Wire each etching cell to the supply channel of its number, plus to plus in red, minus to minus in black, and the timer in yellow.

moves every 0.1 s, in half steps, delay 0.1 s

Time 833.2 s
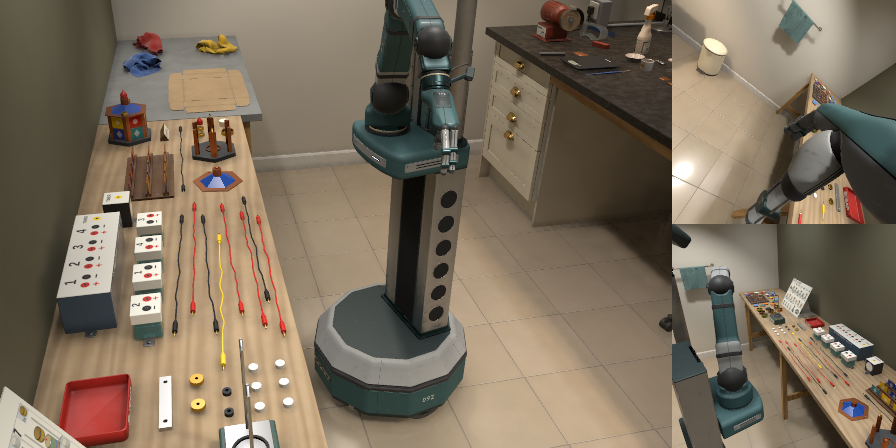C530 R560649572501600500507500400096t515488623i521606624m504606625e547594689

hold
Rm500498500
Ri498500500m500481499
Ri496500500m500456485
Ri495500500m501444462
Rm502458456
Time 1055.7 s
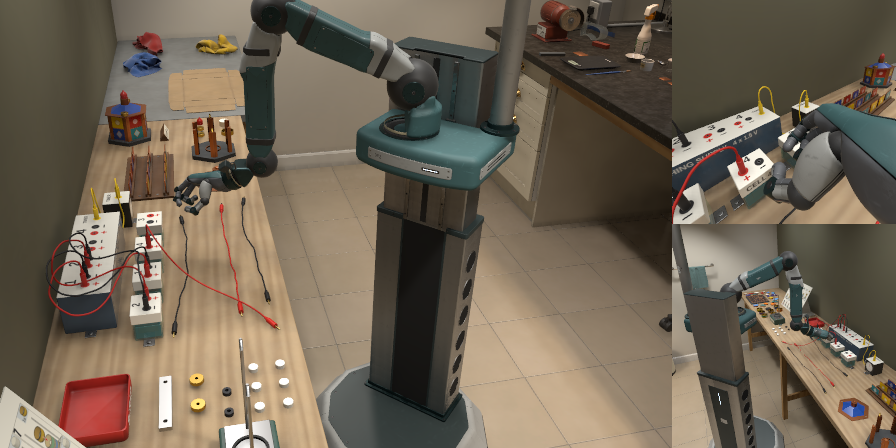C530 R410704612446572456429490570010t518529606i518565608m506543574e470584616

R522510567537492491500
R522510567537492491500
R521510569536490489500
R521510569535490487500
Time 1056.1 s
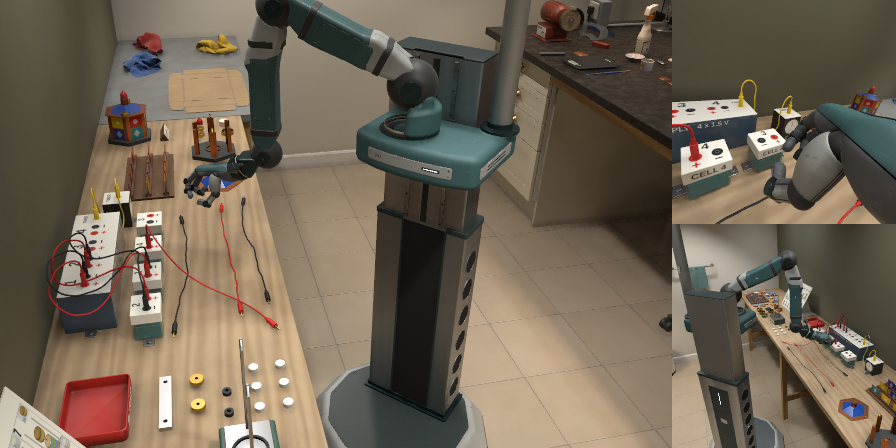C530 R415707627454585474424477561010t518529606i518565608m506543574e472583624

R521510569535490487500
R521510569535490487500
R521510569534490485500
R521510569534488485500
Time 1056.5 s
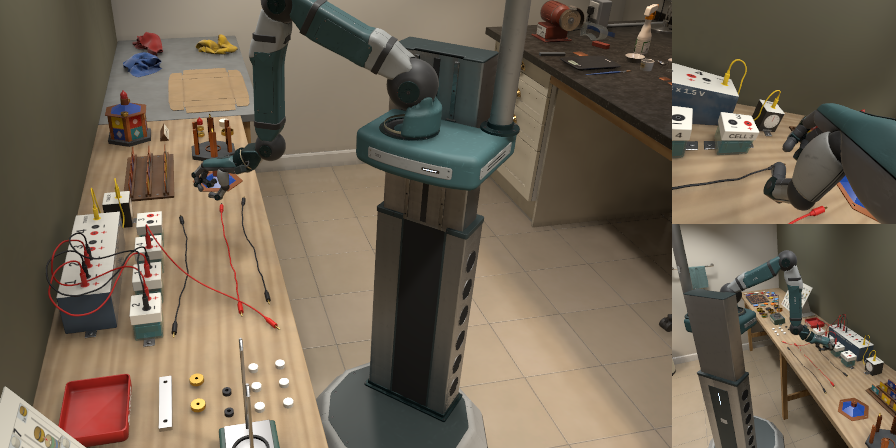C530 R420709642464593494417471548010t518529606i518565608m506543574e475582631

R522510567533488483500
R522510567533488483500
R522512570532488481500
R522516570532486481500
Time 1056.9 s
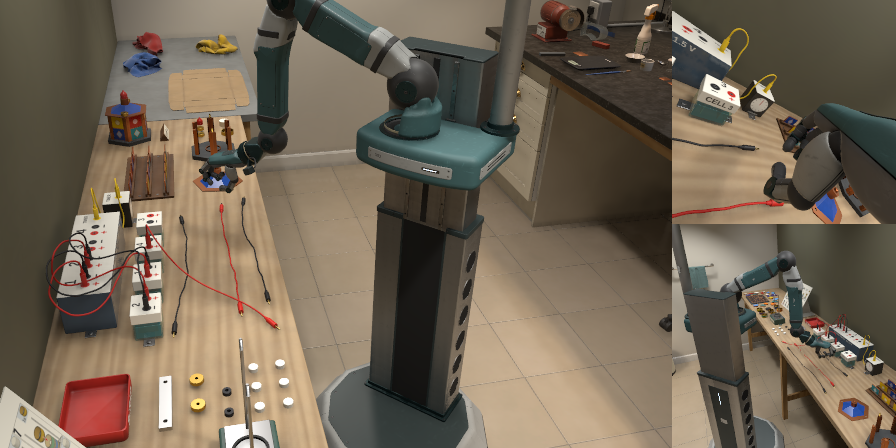C530 R425712656475596514410472533010t518529606i518565608m506543574e477582638

R522520570530486480500
R521526569530486480500
R522532570530486480500
R522538570529484479500
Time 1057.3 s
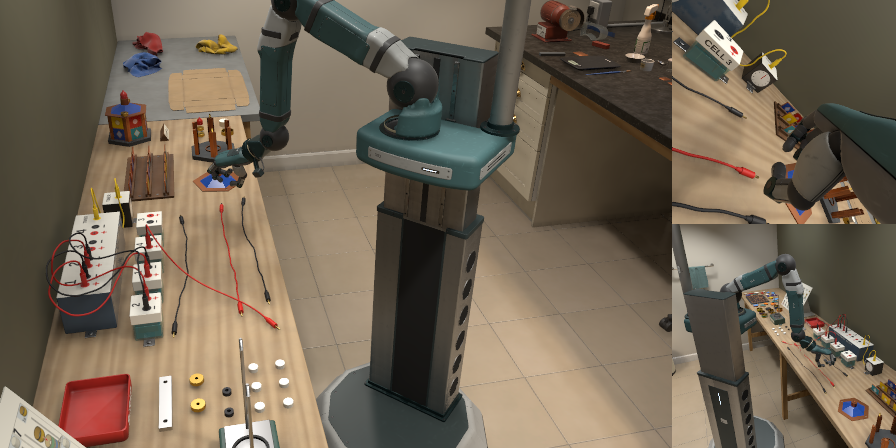C530 R429717672486593533404480517010t518530606i518565608m506543574e478586646

R521548569529484479500
R522556567527484478500
R524560568527484478500
R522558564524484478500
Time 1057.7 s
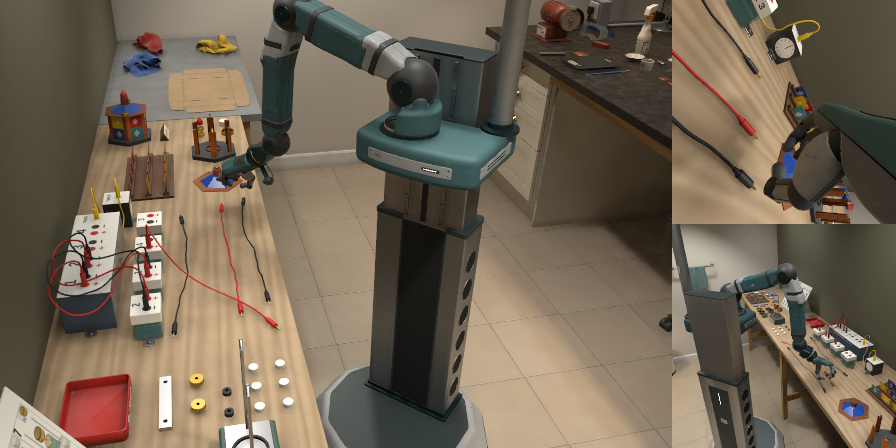C530 R434728686496586550400494503010t518530606i518565608m506543574e478596654

R514536541515490486500
R506512515506496495500
hold
hold
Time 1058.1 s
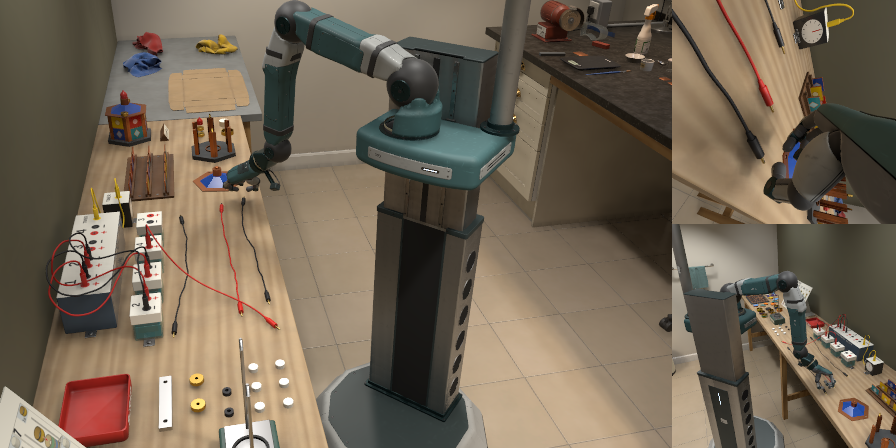C530 R436733692499583556400500497010t518530606i518565608m506543574e479600657

R501512488497500500500
R501526476497498500500
R501532473497498500500
R501530478
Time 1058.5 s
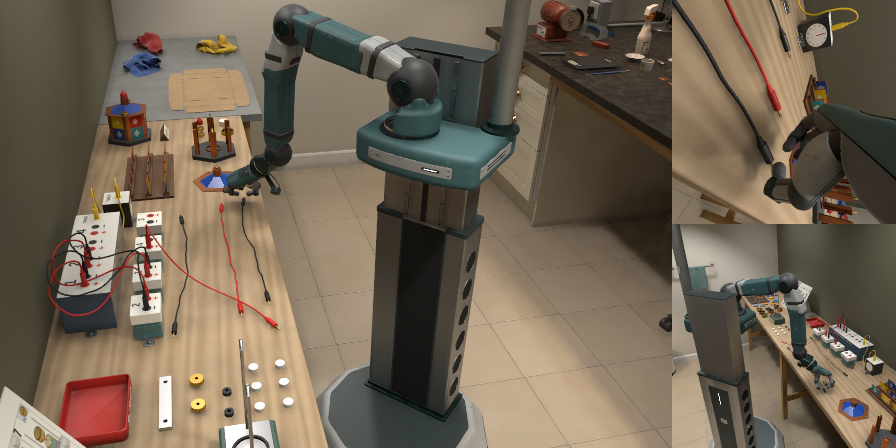C530 R436737688498584555400500497010t518530606i518565608m506543574e477604656

R501526488
R501522496
R498512499500500500500
hold
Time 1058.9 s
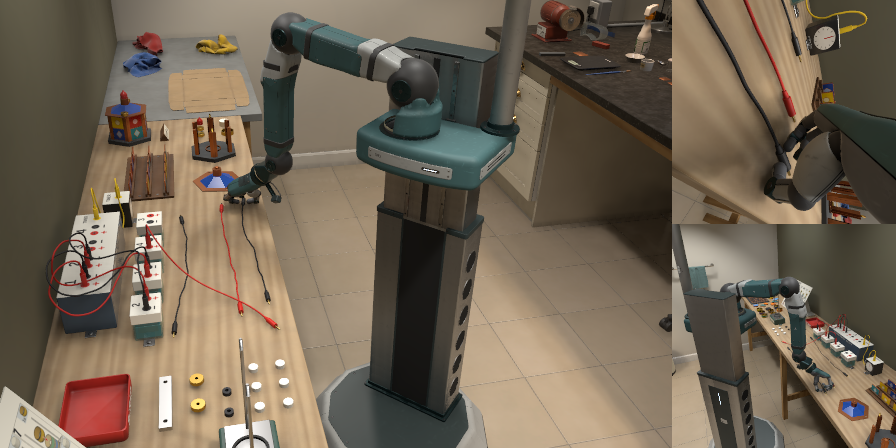C530 R436741687497584554400499496009t517530606i518564607m506543574e476607656

Rt500504500i500496500
hold
Ri501496501
Rt501503501i501496501
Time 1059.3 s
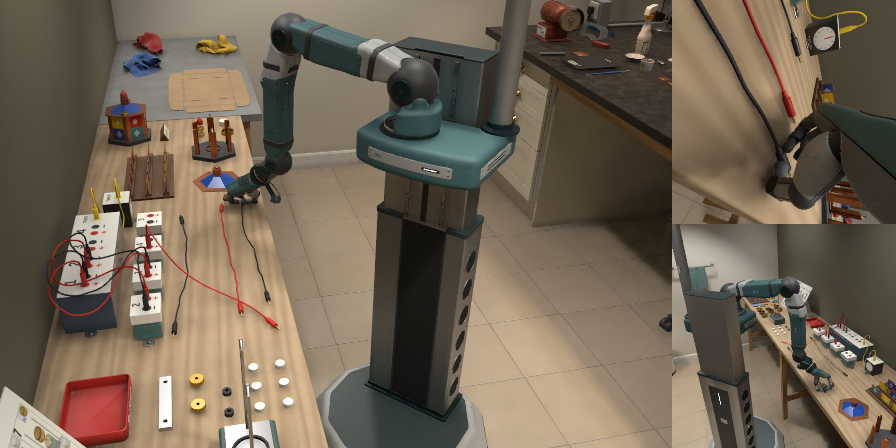C530 R436741687497584554400499496005t517533606i518562607m506543574e476607656

Ri501496501
Rt500498500i500495500
Rt500497500i500495500
Rt501502498i500497498
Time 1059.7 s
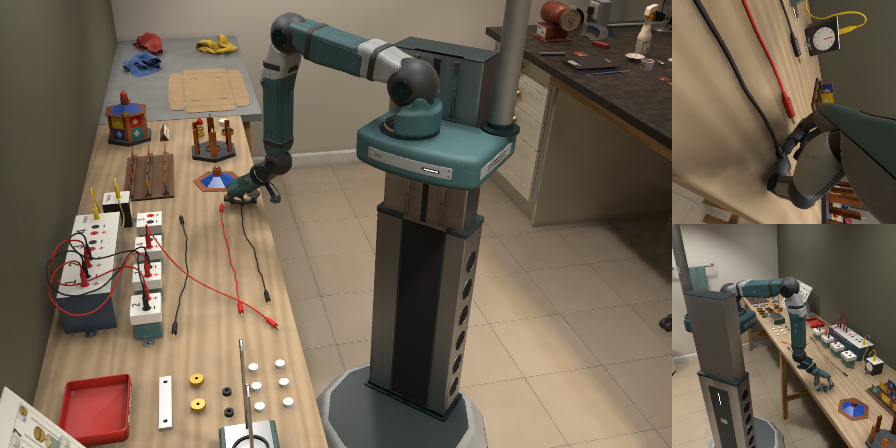C530 R436741687497584554400499496003t517533606i518558607m506543574e476607656

Rt502513494i502490494m500500498
Rt503521488i504483489m500500497
Rt503522487i504481487m500500497
Rt504522486i505480486m500500497
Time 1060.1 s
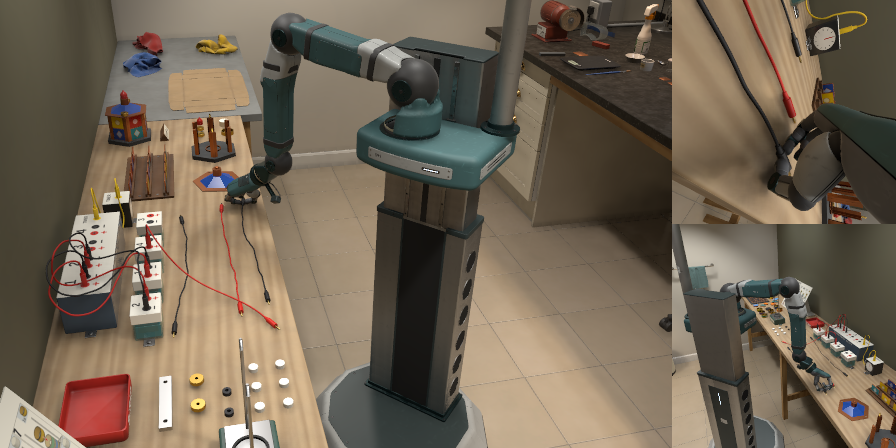C530 R436741687497584554400499496001t517535606i519558607m506543571e476607656

Ri505479486m500500497
Rt504522486m500500497
Rm500500497
Rt503517490i504483490
Rt501506497i501494497m500500501
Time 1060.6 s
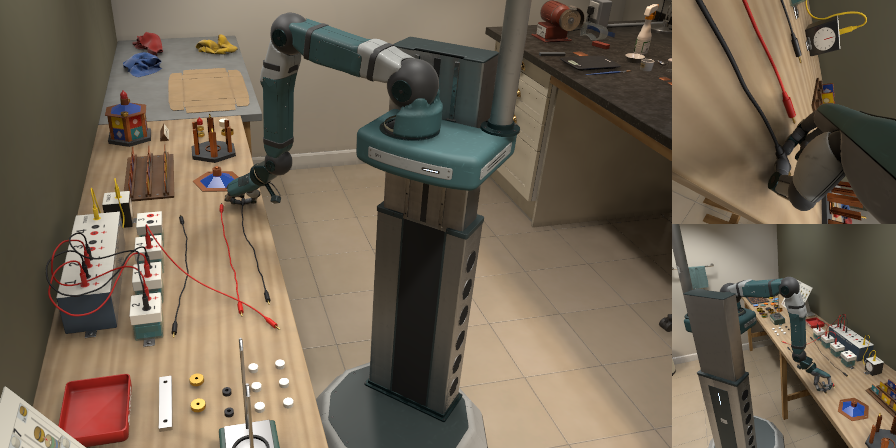C530 R436741687497584554400499496001t517535606i518558607m506544567e476607656

Rt500499500i500501500
Rt500497500i500503500
Rt500496501i499504500
hold
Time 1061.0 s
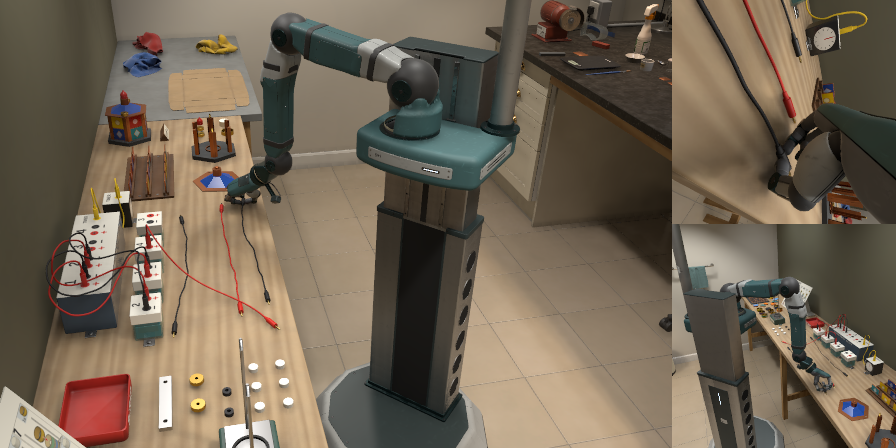C530 R436741687498584554400499496003t517534605i519558606m506544569e476607656

Rt500497500
Rt501497501
R502504501498502499500i499503502
R502504501488510499500
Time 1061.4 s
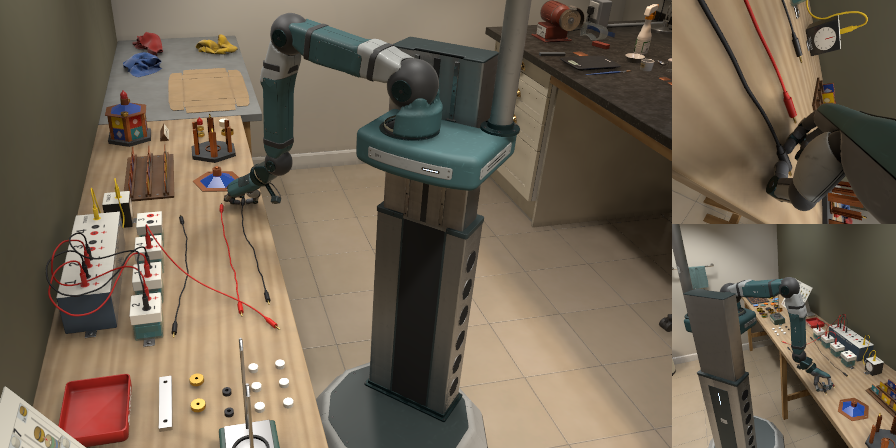C530 R436741687498584554400499496006t516531605i518560606m506544569e476607656

R502506501480516500500t501498501i499503502
R502506501486514499500i499503502
Rt502503502i500499503m500500506
Rt501504501i500498502
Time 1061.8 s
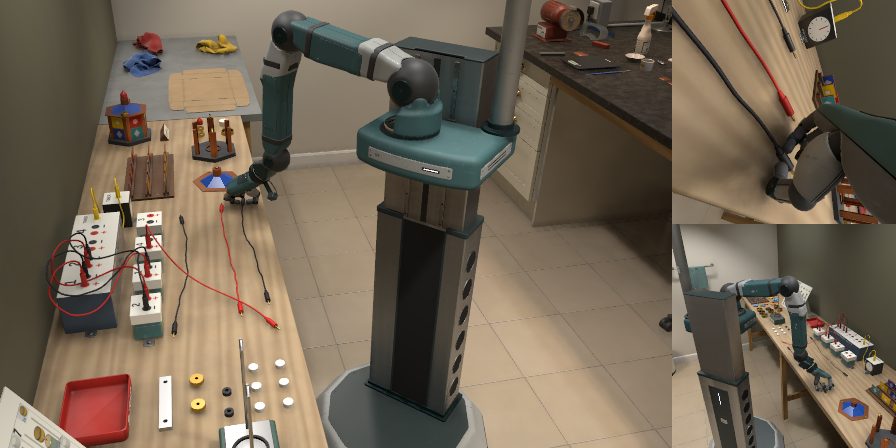C530 R436741686502589546400500505007t516530605i518560606m506544569e477606656

Ri500497502
R502508504t501504500i500496501
hold
Rt501502499i500498499
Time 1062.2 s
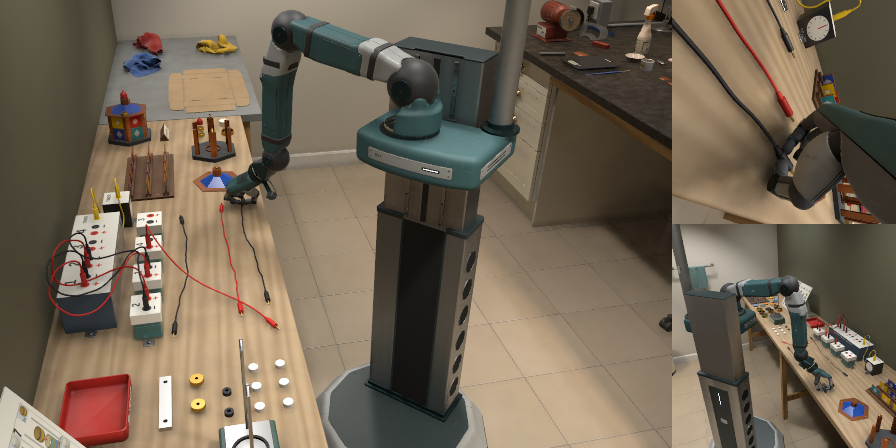C530 R436741686502589545400500505002t517534606i518558607m506543574e477606656

Rt502511494i502490494m500500497
Rt503519488i504482488
Rt503521487i504480487m500500497
Rt503522487m500500497
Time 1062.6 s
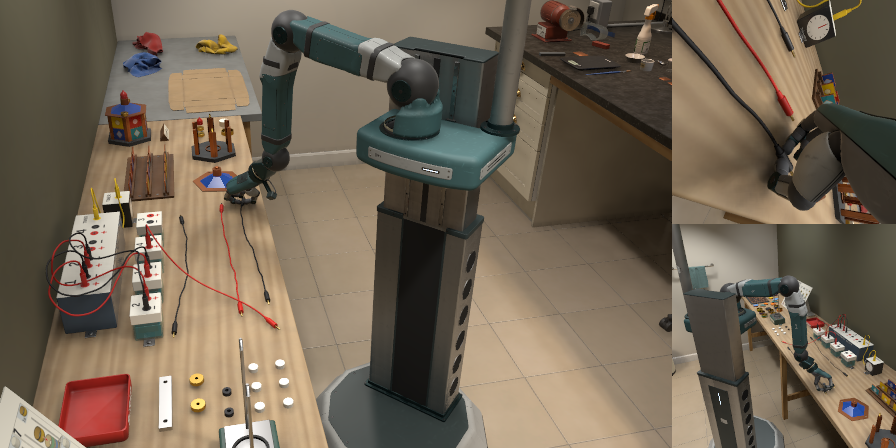C530 R436741686502589545400500505001t517535605i519558606m506544572e477606656

Rt503522486i504479486m500500497
Ri504479486m500500497
Rm500500497
R503506500
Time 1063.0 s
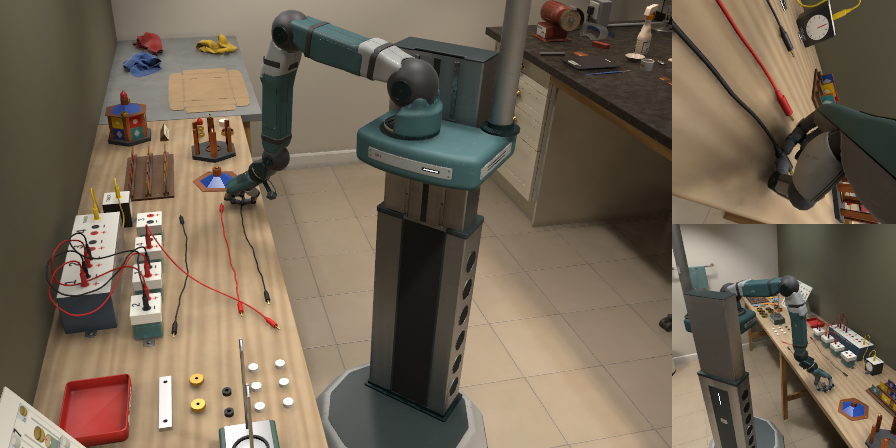C530 R436741687502589546400499505000t517535606i519558607m506544568e477606656

R503494500m500500497
R501480498500500500500
R490460487495506506500t503521486i504480486m500500497
R482446471489512514500t502517489i503484489m500500497
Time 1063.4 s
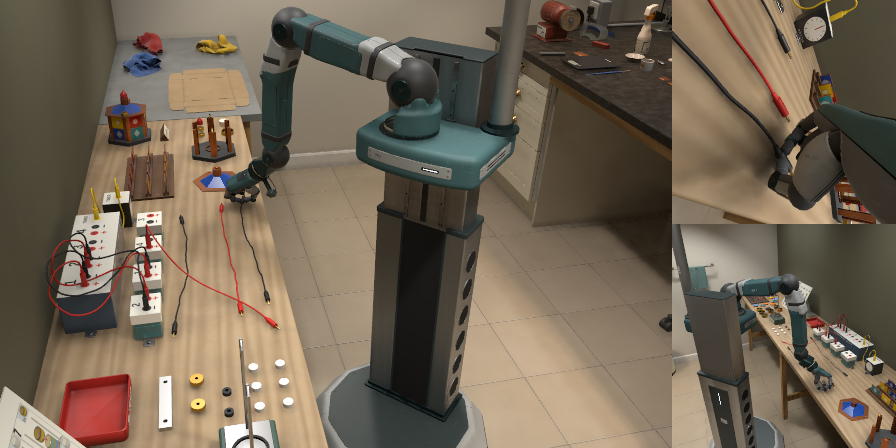C530 R435737685501590544400498506000t517535606i519557608m506544565e477602655

R472440461484514521500t502513492i503487492
R465444453480516523500t501510494i502490494m500501498
R462446451477516523500t501511493i502489493
R463446449476516525500
